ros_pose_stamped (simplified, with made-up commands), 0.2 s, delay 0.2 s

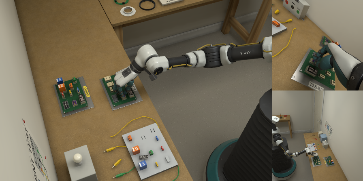R 564 -545 46, 12 -2 -99, 98 -16 12, 2, tips 15 36 124, 24 51 126, 6 56 125, -10 42 57, -22 41 52. Base. Camera 953 172 1140, -33 -51 -80, -84 55 -1
pose: {position: {x: 0.5640, y: -0.5448, z: 0.0464}, orientation: {x: 0.759, y: 0.648, z: 0.040, w: 0.047}}
gripper: {position: 0.0020}
thumb: {thumb_x: 0.0149, thumb_y: 0.0363, thumb_z: 0.1243}
index: {index_x: 0.0241, index_y: 0.0510, index_z: 0.1256}
middle: {middle_x: 0.0061, middle_y: 0.0555, middle_z: 0.1250}
ring: {ring_x: -0.0099, ring_y: 0.0424, ring_z: 0.0567}
little: {little_x: -0.0216, little_y: 0.0414, little_z: 0.0516}
base: {forward: 0.0000, left: 0.0000, turn_left: 0.000}

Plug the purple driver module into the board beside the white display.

pose: {position: {x: 0.5625, y: -0.5445, z: 0.0388}, orientation: {x: 0.760, y: 0.647, z: 0.038, w: 0.045}}
gripper: {position: 0.0000}
thumb: {thumb_x: 0.0160, thumb_y: 0.0483, thumb_z: 0.1207}
index: {index_x: 0.0232, index_y: 0.0483, index_z: 0.1247}
middle: {middle_x: 0.0056, middle_y: 0.0490, middle_z: 0.1222}
ring: {ring_x: -0.0099, ring_y: 0.0434, ring_z: 0.0557}
little: {little_x: -0.0215, little_y: 0.0422, little_z: 0.0509}
base: {forward: 0.0000, left: -0.0001, turn_left: 0.000}
